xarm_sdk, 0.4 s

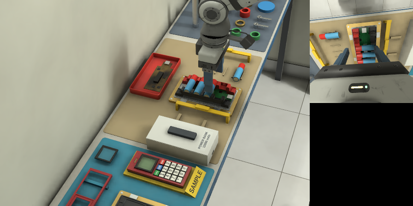R 594 27 62, -1 1 -100, 10 100 0, 75. Camera 387 948 896, 28 -66 -70, -95 -32 -7
arm.set_servo_cartesian([594.5, 27.5, 62.3, 179.8, -0.6, 174.5])
arm.set_gripper_position(578)

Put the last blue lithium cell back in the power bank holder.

arm.set_servo_cartesian([554.2, -52.7, 49.2, 179.8, -0.6, 175.1])
